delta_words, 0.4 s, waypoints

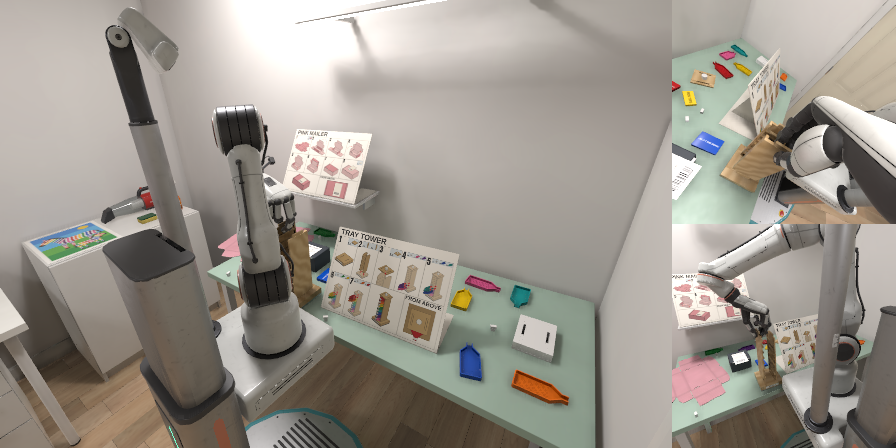R -206 469 1013, 4 100 -2, 79 -4 -62, 0, tips 21 56 176, 33 77 178, 9 77 177, -15 61 79, -31 60 72. Base. Camera 1561, -2 42 91, 100 5 0

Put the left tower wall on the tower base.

R down 1 near 2 tipaway 0 close 1t502521492i498489496m499489494r500500500l501500500 B500500500
